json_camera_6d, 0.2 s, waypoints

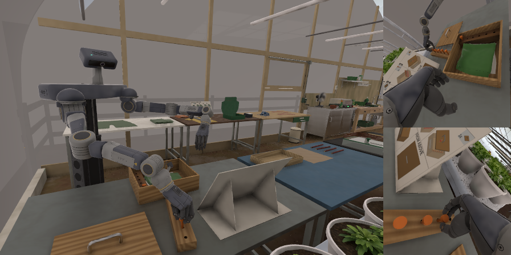R -37 349 733, -3 97 23, 96 9 -27, 19, tips 16 29 124, 24 65 125, 6 62 125, -10 40 66, -21 39 60. L 49 120 1211, -4 97 23, 30 -21 93, 58, tips 15 -10 124, 21 -83 125, 4 -84 125, -13 -84 122, -28 -85 109. Base. Camera 589, 3 -97 -23
{"right": {"position": [-0.037, 0.349, 0.733], "rotation": [0.286, -0.214, 0.934, 0.958, 0.092, -0.272], "gripper": 0.019, "thumb": [0.016, 0.029, 0.124], "index": [0.024, 0.065, 0.125], "middle": [0.006, 0.062, 0.125], "ring": [-0.010, 0.040, 0.066], "little": [-0.021, 0.039, 0.060]}, "left": {"position": [0.049, 0.120, 1.211], "rotation": [-0.952, -0.106, 0.286, 0.303, -0.208, 0.930], "gripper": 0.058, "thumb": [0.015, -0.010, 0.124], "index": [0.021, -0.083, 0.125], "middle": [0.004, -0.084, 0.125], "ring": [-0.013, -0.084, 0.122], "little": [-0.028, -0.085, 0.109]}, "base": [0.000, 0.000, 0.000]}

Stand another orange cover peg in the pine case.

{"right": {"position": [-0.038, 0.349, 0.733], "rotation": [0.286, -0.213, 0.934, 0.958, 0.093, -0.272], "gripper": 0.012, "thumb": [0.015, 0.033, 0.124], "index": [0.024, 0.061, 0.125], "middle": [0.006, 0.057, 0.125], "ring": [-0.010, 0.040, 0.066], "little": [-0.021, 0.039, 0.060]}, "left": {"position": [0.049, 0.120, 1.211], "rotation": [-0.952, -0.106, 0.286, 0.303, -0.208, 0.930], "gripper": 0.059, "thumb": [0.015, -0.010, 0.124], "index": [0.021, -0.083, 0.125], "middle": [0.004, -0.084, 0.125], "ring": [-0.013, -0.083, 0.122], "little": [-0.028, -0.085, 0.109]}, "base": [0.000, 0.000, 0.000]}
